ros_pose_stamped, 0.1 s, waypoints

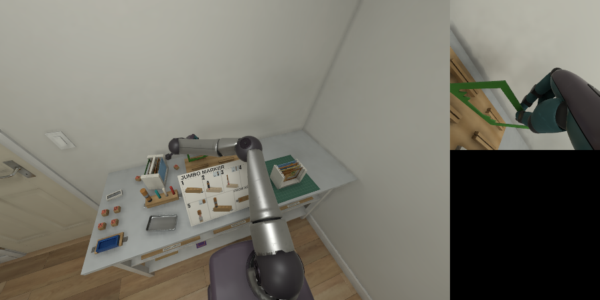R 719 211 206, 21 -56 -80, 97 23 9, 0, tips 15 42 125, 16 55 125, 7 44 67, -10 41 60, -21 39 56. Base. Camera 24 143 857, 70 -11 -71, -15 -99 0
pose: {position: {x: 0.7188, y: 0.2106, z: 0.2056}, orientation: {x: 0.599, y: 0.735, z: -0.160, w: 0.273}}
gripper: {position: 0.0000}
thumb: {thumb_x: 0.0149, thumb_y: 0.0419, thumb_z: 0.1246}
index: {index_x: 0.0163, index_y: 0.0551, index_z: 0.1253}
middle: {middle_x: 0.0067, middle_y: 0.0443, middle_z: 0.0673}
ring: {ring_x: -0.0098, ring_y: 0.0408, ring_z: 0.0604}
little: {little_x: -0.0206, little_y: 0.0394, little_z: 0.0555}
base: {forward: 0.0000, left: 0.0000, turn_left: 0.000}

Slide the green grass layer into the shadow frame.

pose: {position: {x: 0.6968, y: 0.1331, z: 0.2756}, orientation: {x: 0.602, y: 0.734, z: -0.163, w: 0.268}}
thumb: {thumb_x: 0.0156, thumb_y: 0.0467, thumb_z: 0.1226}
index: {index_x: 0.0171, index_y: 0.0498, index_z: 0.1235}
middle: {middle_x: 0.0067, middle_y: 0.0441, middle_z: 0.0678}
ring: {ring_x: -0.0099, ring_y: 0.0410, ring_z: 0.0600}
little: {little_x: -0.0200, little_y: 0.0394, little_z: 0.0559}
base: {forward: 0.0001, left: -0.0001, turn_left: 0.000}
